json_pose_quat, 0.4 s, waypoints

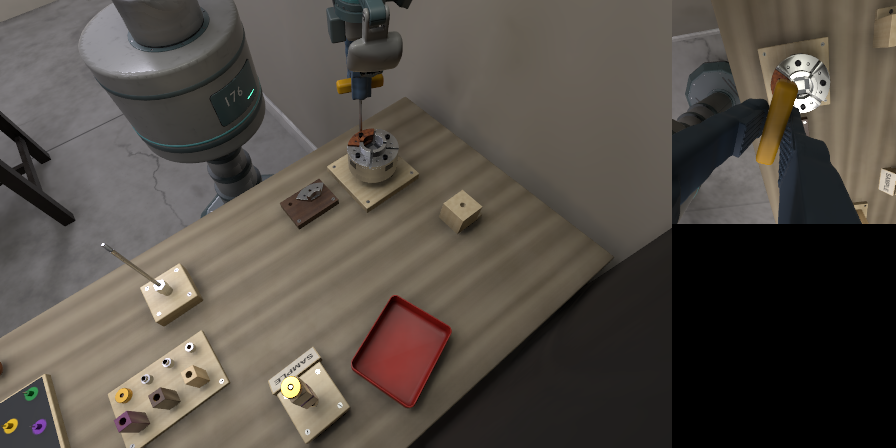R 496 -25 208, 0 -1 -100, 62 -78 1, 16. Base. Camera 721 -476 621, -29 42 -86, 88 47 -7
{"arm": {"position": [0.496, -0.025, 0.208], "rotation": [0.005, 0.944, 0.331, 0.000], "gripper": 0.016}, "base": [0.000, 0.000, 0.000]}

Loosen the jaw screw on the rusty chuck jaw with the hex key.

{"arm": {"position": [0.496, -0.023, 0.203], "rotation": [0.005, 0.942, 0.335, 0.000], "gripper": 0.000}}
